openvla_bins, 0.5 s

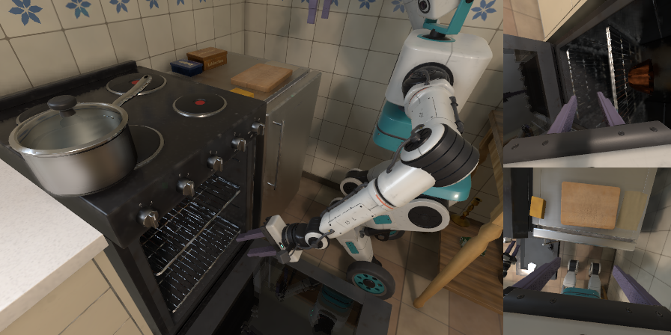R 235 -529 889, -3 78 63, 53 -52 67, 128. L -15 240 783, -69 32 65, -55 -81 -20, 51. Camera 1246, 3 -78 -63

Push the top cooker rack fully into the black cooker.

done
